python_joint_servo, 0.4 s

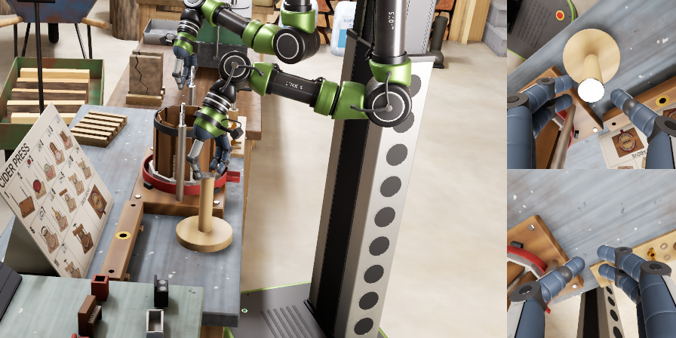R joints 54 -13 116 41 -107 89, 301 -408 203, 0 0 -100, -68 -74 0, 14, tips 0 -16 145, 12 15 147, -12 15 147. L joints -29 -16 116 -34 -79 -121, 384 120 186, 0 0 -100, 87 50 0, 41, tips 0 30 145, 12 -28 147, -12 -29 146. Torso joints 738. Base. Camera 838 1478 905, -35 -83 -44, -93 35 8
right.servo_j([0.947, -0.227, 2.023, 0.721, -1.872, 1.561])
right.gripper.move(0.014)
right.move_thumb(0.000, -0.016, 0.145)
right.move_index(0.012, 0.015, 0.147)
right.move_middle(-0.012, 0.015, 0.147)
left.servo_j([-0.508, -0.277, 2.016, -0.592, -1.370, -2.105])
left.gripper.move(0.041)
left.move_thumb(0.000, 0.030, 0.145)
left.move_index(0.012, -0.028, 0.147)
left.move_middle(-0.012, -0.029, 0.146)
torso.move(0.738)
base.move(0.000, 0.000, 0.000)

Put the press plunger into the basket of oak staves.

left.servo_j([-0.512, -0.277, 1.959, -0.605, -1.331, -2.074])
left.gripper.move(0.042)
left.move_index(0.012, -0.029, 0.147)
